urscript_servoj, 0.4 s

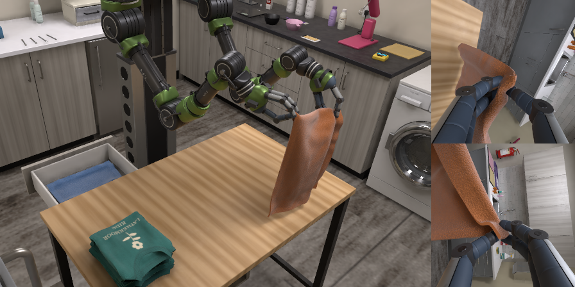R joints -8 40 105 11 -104 -6, 771 -66 1271, 92 37 -14, 15 2 99, 0, tips 0 -6 143, 12 3 146, -12 2 145. L joints -8 36 103 -17 -65 -161, 773 163 1192, 59 0 -81, 79 20 58, 0, tips 0 8 146, 12 -7 148, -12 -7 147. Torso joints 637. Base. Camera 1386 -947 1851, -61 57 -56, 66 75 5
servoj([-0.1468, 0.6963, 1.8357, 0.1875, -1.8118, -0.1044]) # right
rq_move(255) # right
set_thumb([0.000, -0.006, 0.143]) # right
set_index([0.012, 0.003, 0.146]) # right
set_middle([-0.012, 0.002, 0.145]) # right
servoj([-0.1435, 0.6351, 1.7947, -0.3008, -1.1320, -2.8165]) # left
rq_move(255) # left
set_thumb([0.000, 0.008, 0.146]) # left
set_index([0.012, -0.007, 0.148]) # left
set_middle([-0.012, -0.007, 0.147]) # left
set_torso([0.637])
set_base([0.000, 0.000, 0.0000])

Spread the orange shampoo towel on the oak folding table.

set_thumb([0.000, 0.021, 0.126]) # right
set_index([0.012, -0.020, 0.132]) # right
set_middle([-0.012, -0.018, 0.133]) # right
set_thumb([0.000, -0.017, 0.132]) # left
set_index([0.012, 0.012, 0.138]) # left
set_middle([-0.012, 0.011, 0.138]) # left
